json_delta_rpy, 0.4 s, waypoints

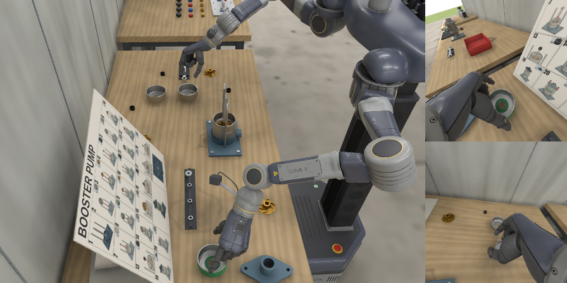R 577 -200 162, 16 36 -92, 92 -39 0, 19, tips 15 23 124, 15 71 125, 7 43 74, -10 40 66, -21 39 59. L 528 498 72, 39 -8 -92, -18 -98 1, 68, tips 15 10 124, 15 -103 124, 6 -43 74, -10 -40 66, -21 -39 59. Base. Camera 586 985 959, -6 -71 -70, -100 7 2

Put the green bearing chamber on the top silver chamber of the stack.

{"right": {"position": {"x": 0.0, "y": 0.1, "z": 0.0}, "rotation": {"roll": 0.1, "pitch": 0.0, "yaw": 0.0}, "thumb": {"thumb_x": -0.2, "thumb_y": -0.1, "thumb_z": 0.0}, "index": {"index_x": -0.1, "index_y": -0.3, "index_z": 0.0}, "middle": {"middle_x": 0.0, "middle_y": 0.2, "middle_z": -0.2}, "little": {"little_x": -0.3, "little_y": 0.0, "little_z": -0.6}}, "left": {"position": {"x": 1.0, "y": 3.8, "z": -19.2}, "grip": 0.70, "thumb": {"thumb_x": 0.1, "thumb_y": -0.2, "thumb_z": -0.1}, "middle": {"middle_x": 0.3, "middle_y": 0.4, "middle_z": -0.8}, "ring": {"ring_x": 0.1, "ring_y": -0.2, "ring_z": -0.5}, "little": {"little_x": 0.4, "little_y": -0.1, "little_z": 0.1}}}
